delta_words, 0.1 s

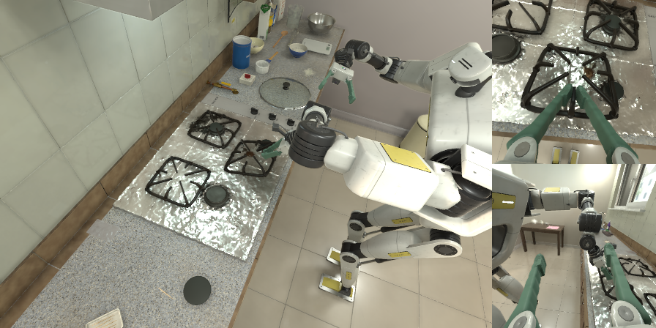R 415 654 950, -30 7 -95, -93 -24 28, 124. L 148 899 818, -55 80 23, 39 0 92, 6. Camera 991, 5 76 64, 100 -7 0

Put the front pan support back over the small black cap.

R right 1 away 1 L right 19 up 1 away 45 tipaway 0 close 6
